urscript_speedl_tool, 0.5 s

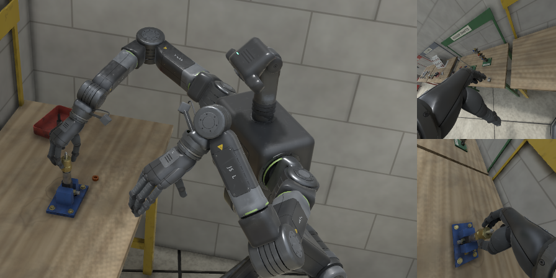R -321 1218 1534, 0 100 0, -75 0 -66, 30, tips 15 24 125, 24 70 126, 7 69 126, -10 40 66, -22 39 60. L -22 923 1053, 0 100 1, 90 0 43, 96, tips 15 12 123, 21 -106 124, 4 -106 125, -13 -107 122, -28 -104 102. Base. Camera 1381, 6 58 81, 100 -10 0

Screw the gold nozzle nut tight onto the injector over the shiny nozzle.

speedl(in_tool([0.000, 0.001, 0.001, 0.01, 0.00, 0.04]), a=5) # right
rq_move(230) # right
set_thumb([0.001, 0.013, 0.000]) # right
set_index([0.000, -0.011, 0.000]) # right
set_middle([0.000, -0.012, 0.000]) # right
set_ring([0.000, 0.000, 0.000]) # right
set_little([0.000, 0.000, 0.000]) # right
speedl(in_tool([0.000, -0.001, 0.000, 0.00, 0.00, 0.00]), a=5) # left
rq_move(0) # left
set_thumb([0.000, 0.000, 0.000]) # left
set_index([0.000, 0.000, 0.000]) # left
set_middle([0.000, 0.000, 0.000]) # left
set_ring([0.000, 0.000, 0.000]) # left
set_little([0.000, 0.000, 0.000]) # left
set_base([0.000, 0.000, 0.000])
